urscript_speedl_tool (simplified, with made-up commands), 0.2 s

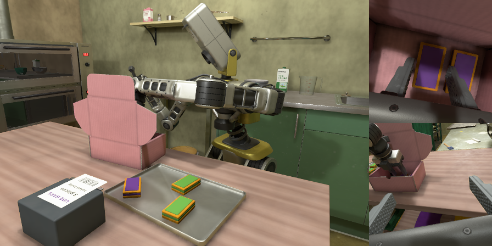R -285 174 1176, -21 15 -97, -98 -7 20, 110. L -199 302 803, -18 91 -36, -90 0 44, 48. Base. Camera 1201, 0 27 96, 100 -1 0

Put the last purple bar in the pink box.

right: speedl(in_tool([0.000, 0.000, 0.000, 0.00, 0.00, 0.00]), a=5)
right: rq_move(0)
left: speedl(in_tool([0.077, -0.025, -0.179, -0.05, 0.01, -0.02]), a=5)
left: rq_move(143)
set_base([0.000, 0.000, 0.00])
